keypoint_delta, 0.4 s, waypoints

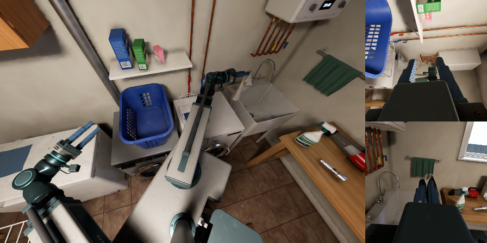R 391 451 662, 96 0 29, 29 0 -96, 3. L -389 457 276, 47 3 88, 1 -100 3, 40. Camera 1025, 0 83 56, 100 0 0

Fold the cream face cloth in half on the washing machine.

R519500496502500496503500487 L496500498
